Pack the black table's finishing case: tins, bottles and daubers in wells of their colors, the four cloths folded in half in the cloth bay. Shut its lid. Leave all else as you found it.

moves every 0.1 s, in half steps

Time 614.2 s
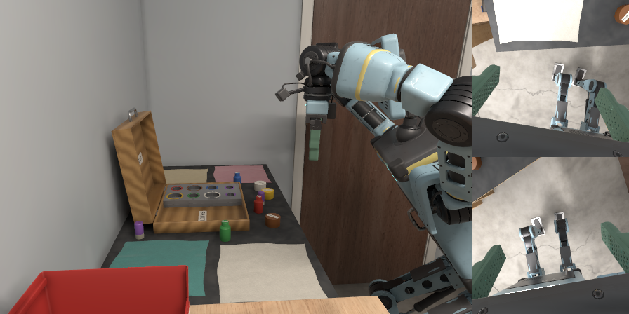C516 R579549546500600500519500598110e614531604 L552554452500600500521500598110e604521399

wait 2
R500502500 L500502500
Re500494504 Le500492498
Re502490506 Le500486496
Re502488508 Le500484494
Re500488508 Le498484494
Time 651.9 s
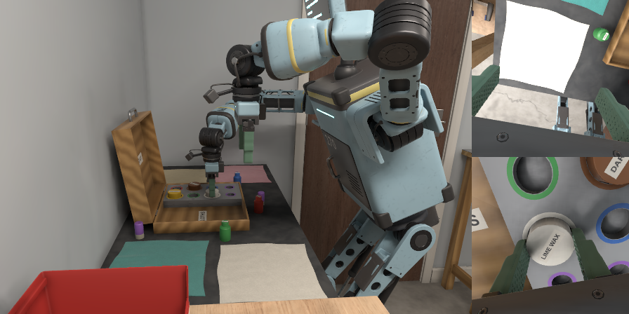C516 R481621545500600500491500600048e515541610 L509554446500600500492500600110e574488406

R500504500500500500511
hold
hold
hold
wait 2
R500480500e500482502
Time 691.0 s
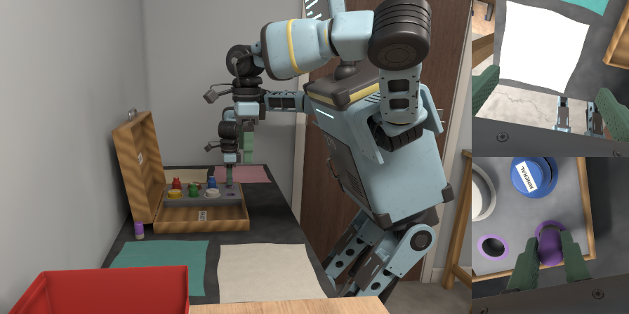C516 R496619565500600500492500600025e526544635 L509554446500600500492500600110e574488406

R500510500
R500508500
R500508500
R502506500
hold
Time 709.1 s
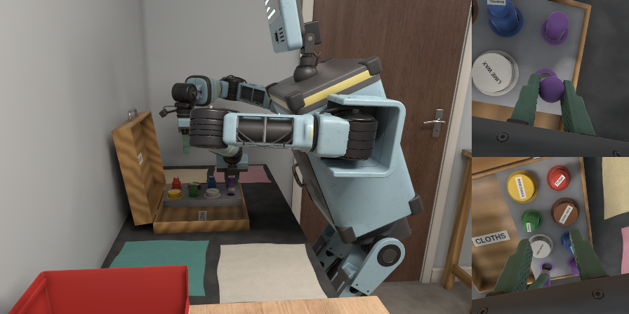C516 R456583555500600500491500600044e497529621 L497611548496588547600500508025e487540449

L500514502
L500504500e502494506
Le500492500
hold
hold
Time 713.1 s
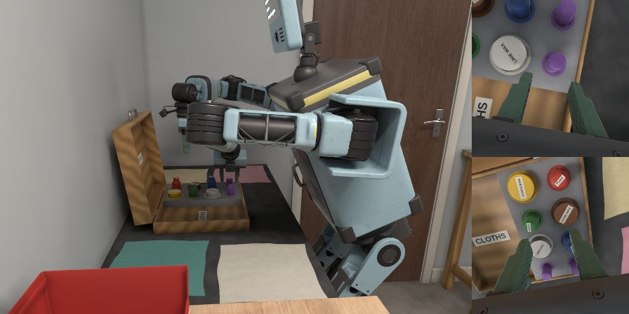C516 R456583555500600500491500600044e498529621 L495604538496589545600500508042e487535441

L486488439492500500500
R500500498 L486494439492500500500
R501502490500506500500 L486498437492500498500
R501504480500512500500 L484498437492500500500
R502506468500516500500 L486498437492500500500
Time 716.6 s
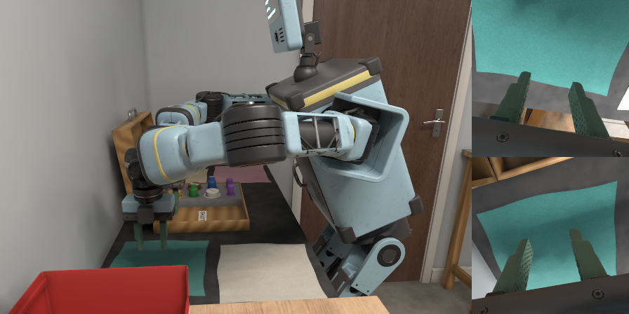C516 R454605468500600500600500505044e479539541 L453607427500600500600500503045e511529382

R489552479 L493540490
R489544489 L498532498
R492532498 L500522500
R496516500
R500506500
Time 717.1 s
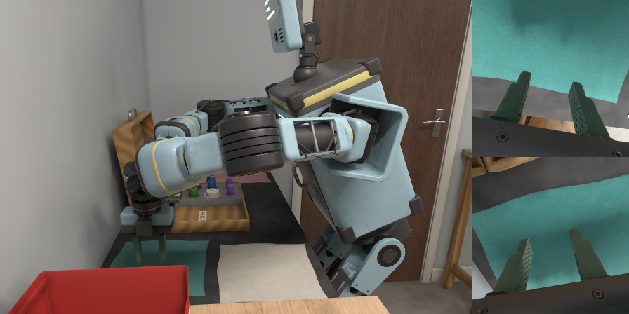C516 R452615465500600500600500503044e481545536 L452614426500600499600500503045e510533383

L500500500
hold
L500502500
R500508500 L500508500
R500516498 L500516498
R500526498 L500526498
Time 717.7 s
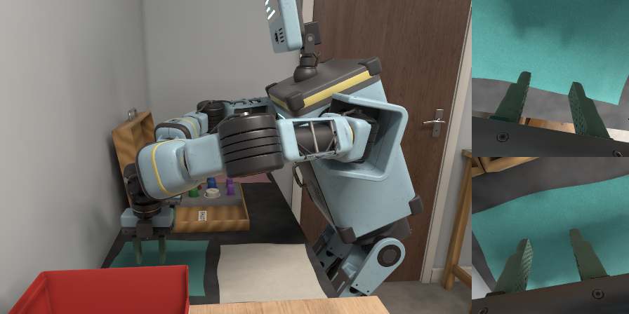C516 R452616465500600500600500503044e481546535 L452615426500600500600500503045e510533383

R500532498 L500532496502500498500
R502538498500500502500 L500538496
R500542498 L500540496
R500538498 L502536498
R500530500 L500530498e496508506
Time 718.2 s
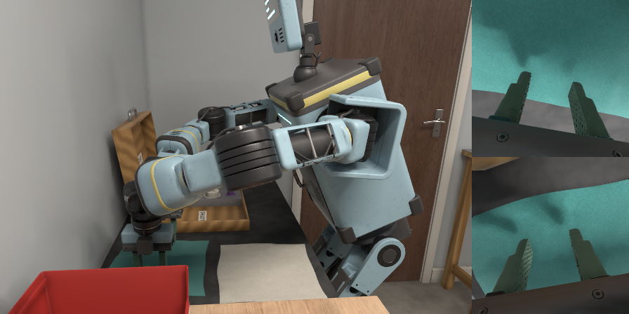C516 R452626464500600500600500503044e483552533 L452626425501600500600499503045e509539384

R502522500 L500522500
R500514500 L500514502
R500508500 L502510500
hold
R500500500 L500500500
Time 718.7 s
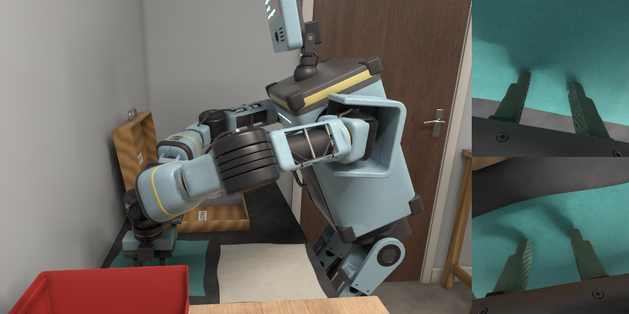C516 R453630464500600500600500503044e484554533 L452630425500600500600500503045e508540385

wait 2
R500502500 L500502500
R500506500 L500504500
R500506500 L500506500
R500506500 L500508500
R500506500 L500508500
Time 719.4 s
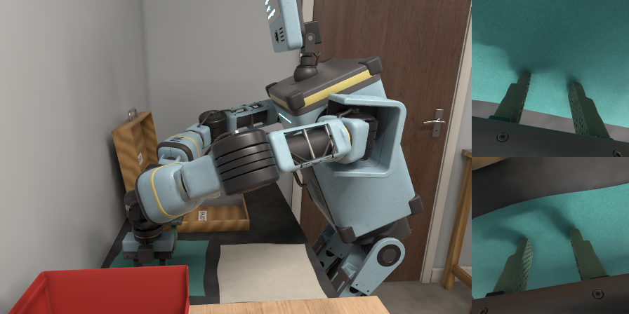C516 R453631464499600500600501503044e484555532 L452631425500600500600500503045e508541385

R500506500 L500506500
R500506500 L500508500500500500497
R500508500500500500494 L500508500500500500493
hold
hold
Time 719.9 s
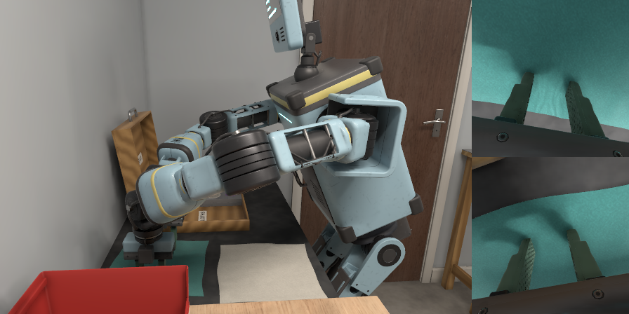C516 R453631464500600500600500503038e484555532 L452631425500600500600500503038e508541385

R496506502
R496506502500500500494 L502506498500502498494
hold
R498506500502500502493 L500506498500500500493
hold
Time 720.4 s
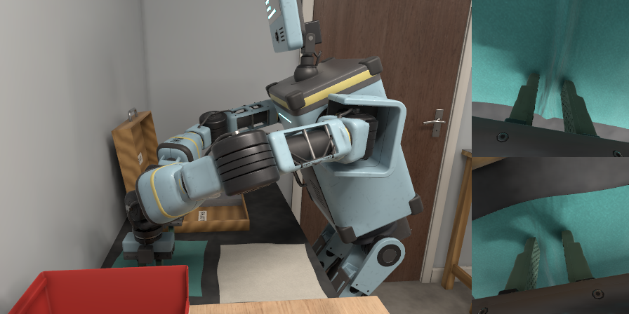C516 R453631464500600500600500503026e484555532 L452631425500600500600500503026e508541385

R498504500500500500493 L502508498500500498494
hold
R496506502500500500494 L500506498500500500493
hold
R498506502500500502494 L502508498500500498494
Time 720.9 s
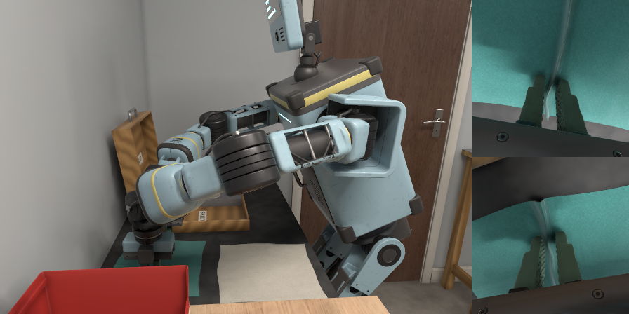C516 R453631464500600500600500503014e484555532 L452631425500600501600500503014e508541385

hold
R498506502500500500495 L500506500500500500495
hold
L500508498
hold
L500506498
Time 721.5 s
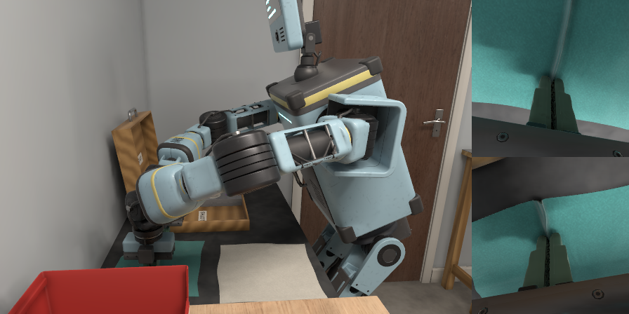C516 R453631464500600499600500503002e484555532 L452631425500600501600500503002e508541385

R498508500502500500500
hold
L500508500
R498506502
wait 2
R498496500 L500498500
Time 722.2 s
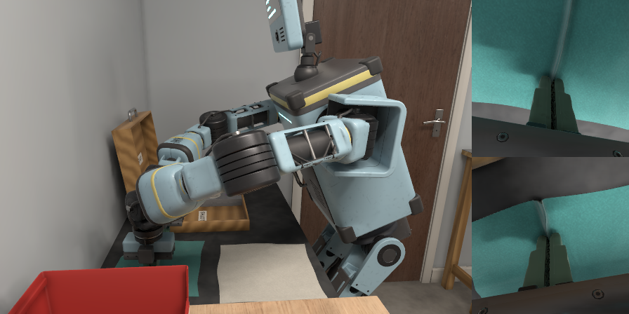C516 R453631464500600500600500503002e484555532 L452631425500600500600500503002e508541385

R498484500 L500486500
R500470500 L500470500
R500460498 L500460502
R500454498 L500454502
R500450498 L500452500
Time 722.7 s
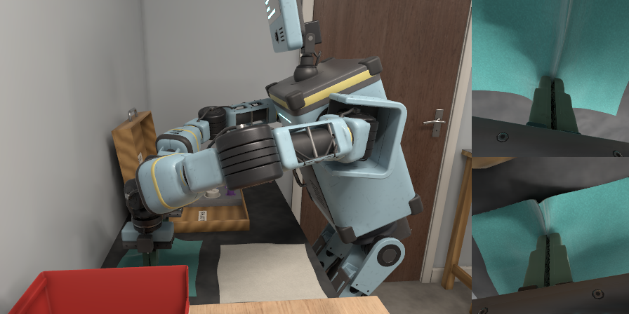C516 R453625464500600500600500503002e483550533 L452624425500600501600500503002e509537383

R500448500 L500448500
R502448500 L498448500e504472498
R500448500 L498448500e504468500
R500448500 L500448500e506472498
R500448498 L500448500e506476498
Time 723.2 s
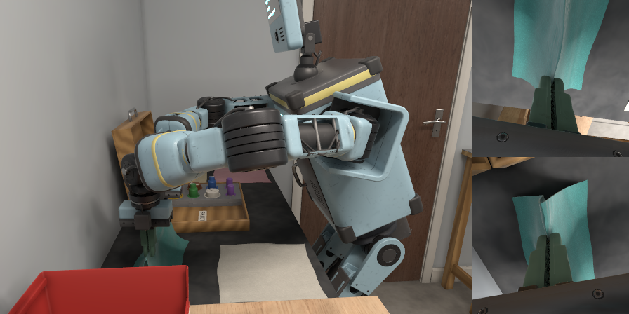C516 R452609464499600500600501503002e481542535 L452608425500600501600500502002e512530382

R500450498 L500450500500498498500e504484498
R498446500 L498448500e506480498
R500450500 L500452500
R500452498 L498452502
R502468500 L500468500498500500500
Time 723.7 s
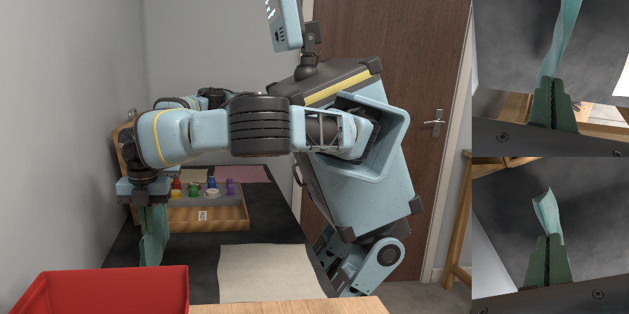C516 R453595464500600500600500503002e481535536 L452595425501600501600499503002e513525381

R500474500 L498474500
R500484500 L500482500
R500492500
L500498500
hold
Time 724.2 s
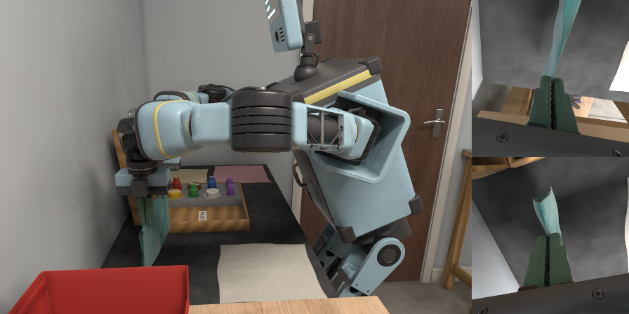C516 R453591464500600500600500503002e482533536 L452590425500600500600500503002e514523381

hold
hold
L500500500
hold
hold
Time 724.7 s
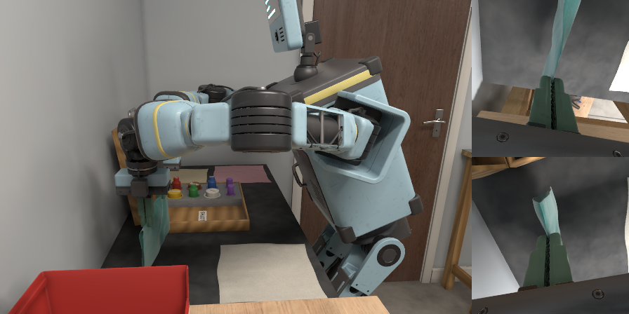C516 R453591464500600500600500503002e482533536 L452590425500600500600500503002e514523381

hold
hold
hold
hold
hold
hold
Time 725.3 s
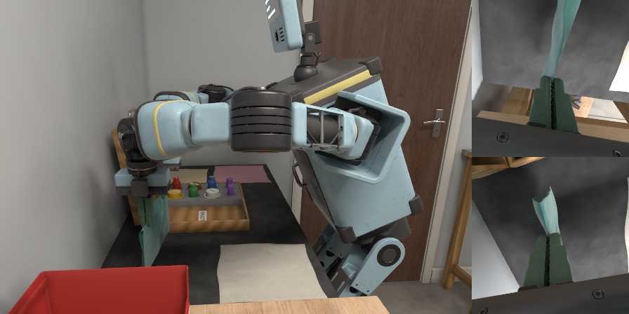C516 R453591464500600500600500503002e482533536 L452590425500600500600500503002e514523381

Re500500502 Le500518496
Le498536492
L500502500e498540492
Le498538494
Le500536494
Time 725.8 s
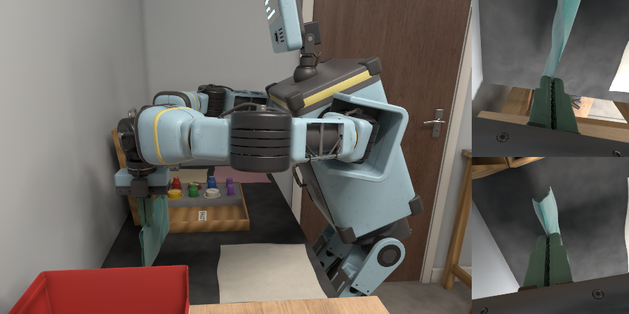C516 R453591464500600500600500503002e481533536 L452590425500600500600500503002e514531380

L500500502e500534496
L502500504e502528496
R506500504498496500500 L512500507500496500500e504518494
R511500511498492500500 L523498511500492500500
R515496519500488500500 L535494518500488500500
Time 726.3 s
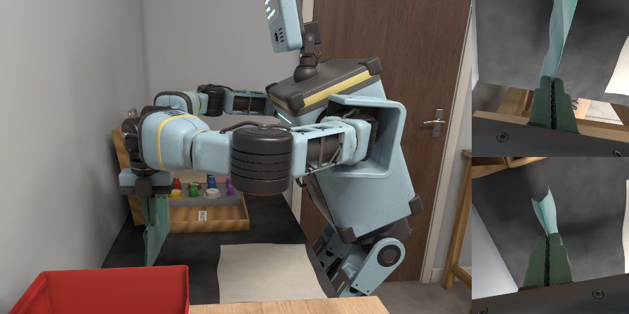C516 R454591465500600500600500506002e481533538 L454590426500600500600500506002e514537378

R519494521500482498500 L545494525500482500500
R523496525500478498500 L552496529502478500500
R524496527500476500500 L556496533502476498500
R522494531500476500500 L556496539500476498500
R520496535500476500500 L553496545500476498500e500490500
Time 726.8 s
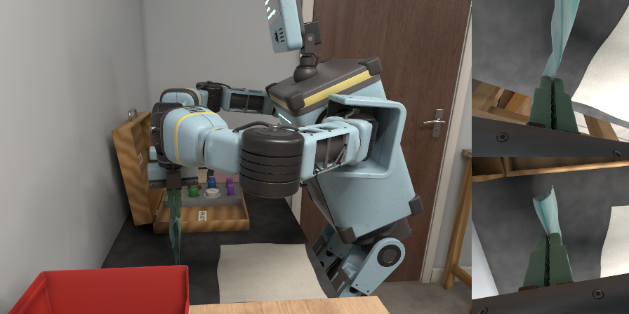C516 R460590472500600499597500526002e478531548 L468589435500600500597500526002e517537376

R518496541500476500500 L551496551500476500500
R516498541500476498500 L547496553500476498500
R508498535500474498500 L537498548500474498500
R500500526500474500500 L530498542500474500500
R495500520502476500500 L526498538500476500500
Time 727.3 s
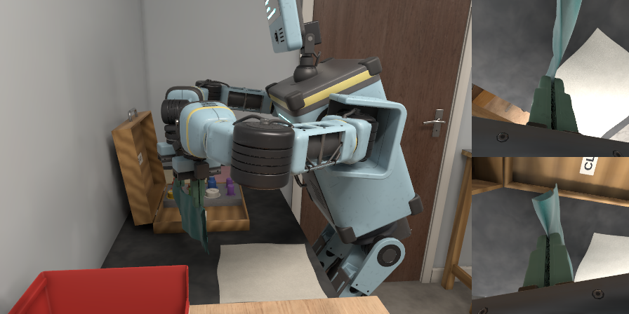C516 R462589482500600499588501548002e477530559 L480588448500600500588500548002e514535379

R493500518502476500500 L522498535502476500500
R493498518500476500500 L520500537502476500500
R493498520500476500500 L520500539500476498500
R493500524500476500500 L520498543500476498500e474490531
R491500523500476500500 L517498545500474500500e474488533
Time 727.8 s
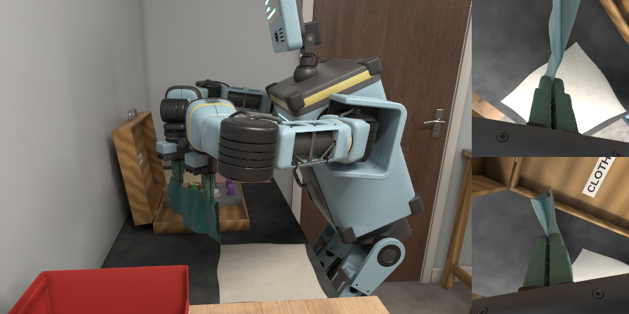C516 R460589487500600500575500567002e476531563 L485588459500600500575499566002e508534385

R490500525500476500500 L513500547500474500500e472492536
R490500525500476500500 L513502551500476500500e470494540
R490502527500476500500 L511502553500476500500
R490500525500474500500 L511500553500476500500
R492500526500474500500 L511500553500476500500
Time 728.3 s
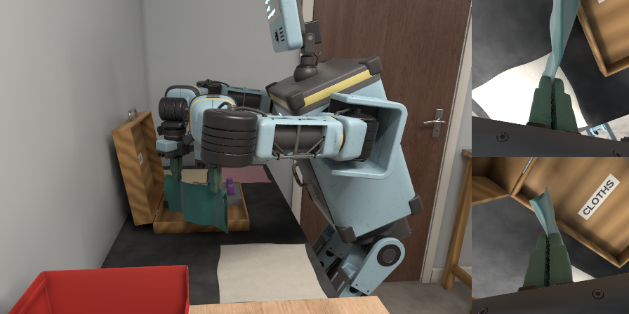C516 R458589494500600499557501582002e476531570 L489588472500600500557500582002e500532396

R493500524500476500500 L511500553502476500500
R492500526500476500500 L509498553502474500500
R495500524500476500500 L507500552500474500500
R495500522500476500500 L507500552500476500500e479488553
R495502520500476500500 L507500550500476500500
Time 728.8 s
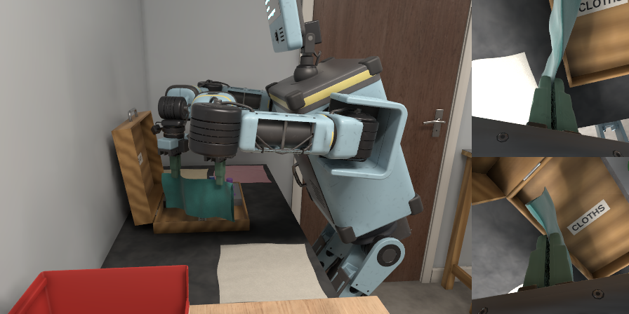C516 R456589500500600499539501592002e477532576 L491588486500600500539500592002e493530410

R495500518502476500500 L507500549500476500500
R495500516502476500500 L505500546500476500500
R495502514500476500500 L503500546500476500500
R497502514500476500500 L501500546500476500500
R497500518500476500500 L501502548502476500500
